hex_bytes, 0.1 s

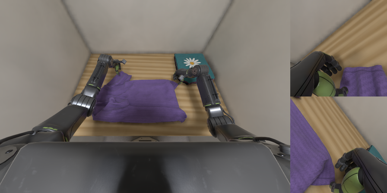R 246 585 475, 1 100 0, -42 0 91, 35, tips 15 22 124, 21 72 125, 4 72 125, -13 73 121, -28 75 109. L -218 586 581, 0 100 1, 0 1 -100, 42, tips 15 -18 124, 21 -75 125, 4 -75 125, -13 -76 122, -28 -78 109. Base. Head 0 60. Camera 647, 0 87 50, 100 0 0

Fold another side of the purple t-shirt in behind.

801808808800800800A26800800800800800800800800800800800800800800800800800800800800800906800800800800800800800800800800800800800800800800800800800800
